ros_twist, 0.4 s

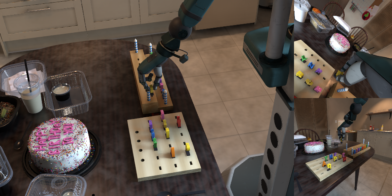R 43 558 171, -1 -2 -100, 1 100 -2, 0, tips 15 36 125, 16 58 126, 6 43 72. Base. Camera -1038 703 1016, 77 -9 -63, -16 -99 -6

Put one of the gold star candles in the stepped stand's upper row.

twist: {linear: {x: 0.000, y: 0.000, z: 0.000}, angular: {x: 0.00, y: 0.00, z: 0.00}}
gripper: {position: 0.000}
thumb: {thumb_x: 0.000, thumb_y: 0.000, thumb_z: 0.000}
index: {index_x: 0.000, index_y: 0.000, index_z: 0.000}
middle: {middle_x: 0.000, middle_y: 0.000, middle_z: 0.000}
cmd_vel: {linear: {x: 0.236, y: 0.000}, angular: {z: -0.002}}
